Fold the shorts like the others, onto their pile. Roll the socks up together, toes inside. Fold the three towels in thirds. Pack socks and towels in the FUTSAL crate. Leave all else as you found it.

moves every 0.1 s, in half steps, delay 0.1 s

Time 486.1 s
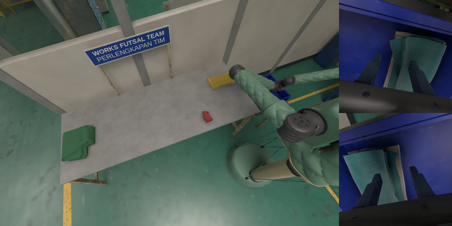C562 R749843492491596526531528409052e864735448 L710843478491596526469472591052e609721448

R491438502492500496500 L491438502490500497500e486460501
R488436504492500496500 L488436504490500497500
R487438506490500497500e488478520 L485438507492500496500
R482436507490500497500 L482436507492500496500
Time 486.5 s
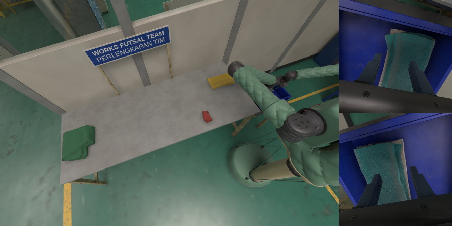C562 R747830493493598520531521407052e864730450 L708830479493598520468479592052e603711448

R481440508492500496500 L481442508490500497500
R485460504 L487462506
hold
hold
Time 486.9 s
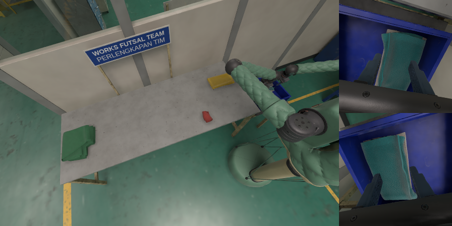C562 R745820494495599515531516406052e863727453 L705821481495599515468484593052e600707447

L500498497
hold
hold
L496496495
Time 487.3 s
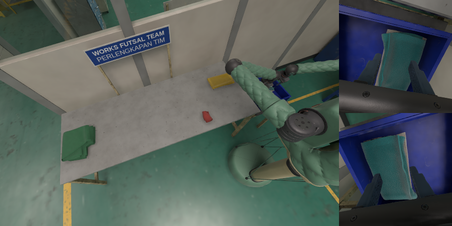C562 R745821494495599515531516406052e863727453 L705821481494599515468484593052e600707447

R495496497 L495496494
L496498495
hold
hold
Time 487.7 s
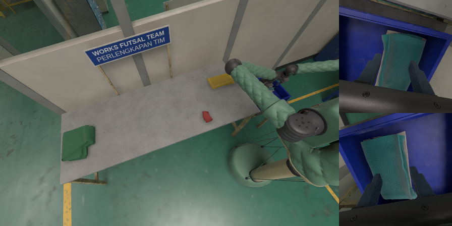C562 R744821494495599515531516406052e862728453 L704821480494599515468484593052e599707446

hold
R500508497 L503506500
R502520499 L507518502
R503534500 L514532504502500499500e527528509
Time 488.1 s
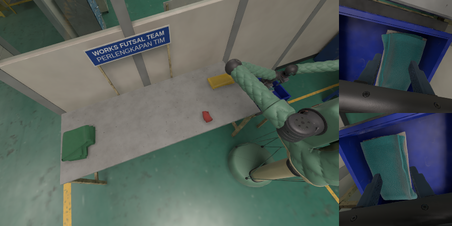C562 R745823494495599515531516406052e862729453 L705823481494599515468484593052e600708447

R501542502 L516542508
R501548502501498502500 L515546506
R503550500 L512548506
R502550499 L511548504503502500500
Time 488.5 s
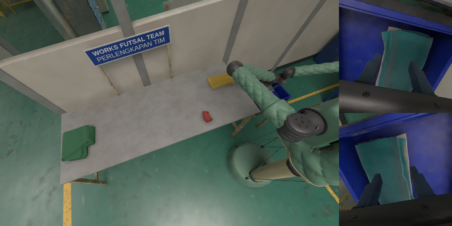C562 R745833495494599515532516407052e861732453 L709833483495599515468484593052e605715448

R499550498502500499500 L507550502
R497550500 L506552501e528542503
R499550498e479522512 L504550502e525538503
R499550498 L504550502
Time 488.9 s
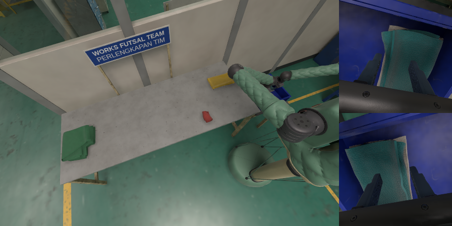C562 R745845495495599516532517407052e858737454 L710844484495599516469483593052e609723448

R497548500 L503548500
R499540498 L500540497
R500526500 L499526498
R499510498 L499512498
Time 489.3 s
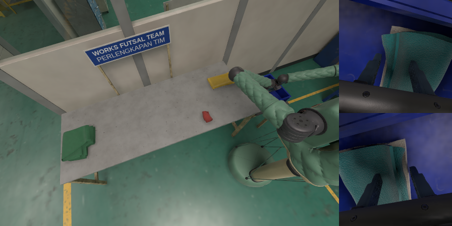C562 R745854496494599516532517407052e855741455 L711853484495599516469483593052e611729448

L500502497
hold
R500498497
hold
hold
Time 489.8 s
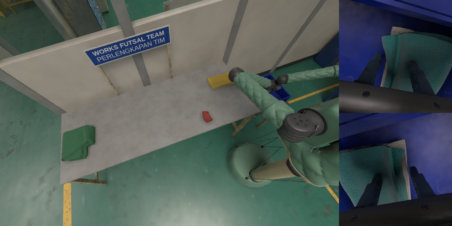C562 R745854496494599516532517407052e855741455 L711854484495599516469483593052e612730448

hold
L500496500
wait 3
R499496498501502502460 L500498497500498500460
R497496500501502502460 L498500497500498500460
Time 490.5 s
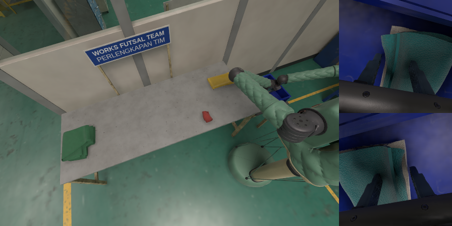C562 R745854496494599516532517407052e855741455 L711854484495599516468483593052e612730448

R497498500502500499460 L497500500500500500460
R496498501502500499490 L497498500500500500460
R497500502500500500493 L498498501500500500490
R498500501500500500494 L498500501500500500492
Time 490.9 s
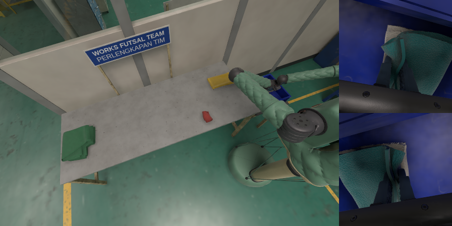C562 R745854496494598517531518407016e855742455 L711854485494599516468483593015e612730447

R499498498500500500492 L499498498500500500493
L499498498502500499492
R499496498500500500495 L499498498502500499492
R499498498500500500494 L498498497500500500494
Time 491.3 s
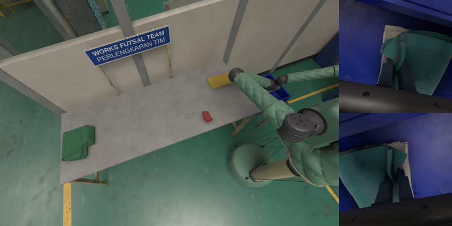C562 R745855496494598517531518407011e855742455 L711855485495598517468483593011e612731447

L499498498500500500494
L499498498500500500494
hold
hold
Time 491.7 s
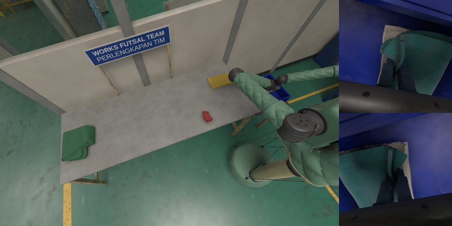C562 R745855497494598516531517407008e855742455 L711855485495599516468483593010e612731447

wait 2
R499488498 L499488498e508494504
R498476501499500498500 L497478500
R497464502 L498466501497502500500
R495458504496500498500 L497458502
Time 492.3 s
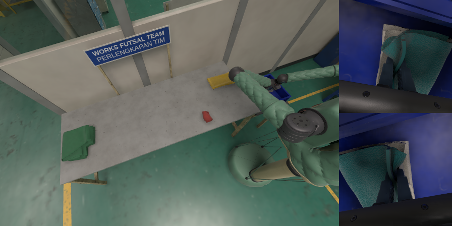C562 R744851497495599516531517407008e855740455 L710851485495599516468483593010e611727448

R495454507 L496454508496500498500
R496454508496498498500 L493454511494500499500
R494454512496498498500 L493454513
R492456516495500497500 L494456515496500498500e501480504
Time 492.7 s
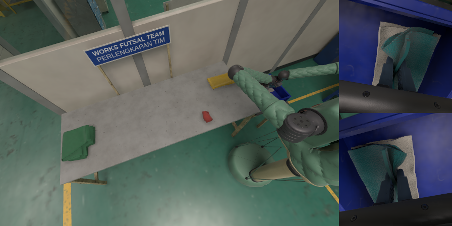C562 R743842499496599513532514406008e856737456 L709842488495599513468487594010e608722448

R492458519 L492460519496500498500e501478504
R492460519496500498500e487484518 L492460519496500498500
R492458516493500498500 L492458516494500499500
R493454513493500498500 L493454513493500498500
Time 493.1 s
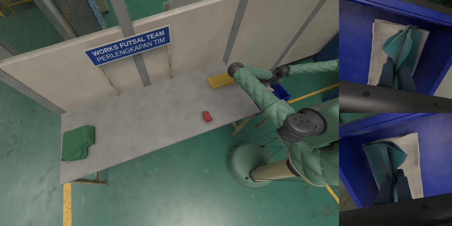C562 R742834504497600509532509406008e854733459 L708834492497600509468490594010e607716448

R495454509493500498500 L493454511493500498500
R497454505495500497500 L495454507493500498500
R499454498493500498500 L499454498493502498500
R501454494492500496500 L501456492493502498500
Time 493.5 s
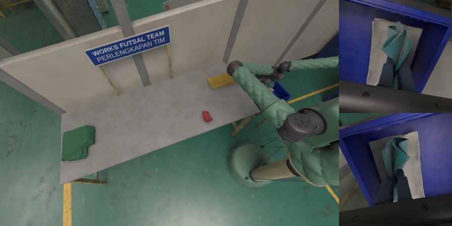C562 R741825505499600504532504405008e854730460 L707825494498600504468496595010e604712448

R505460481492500496500 L507462479492500496500
R509470467492500496500 L509470467492500496500e500498500
R513486459492500496500 L512486457492500496500e503506500
R513498456492500496500 L512496457493500498500e507510502
